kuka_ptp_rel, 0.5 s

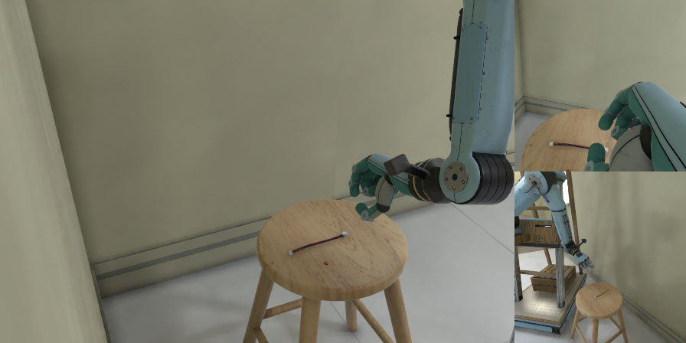R joints -69 61 31 129 35 -81 10, 278 505 596, -4 55 -83, 79 52 31, 9, tips 17 28 106, 18 62 107, 6 44 74, -10 40 65, -21 40 59. Torso joints 426. Camera -532 308 1154, 78 36 -51, 40 -92 -4

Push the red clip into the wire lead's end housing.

PTP_REL {A1 0.25, A2 1.00, A3 -2.40, A4 -0.27, A5 -0.45, A6 2.74, A7 -3.85}
GRIP(8.6)
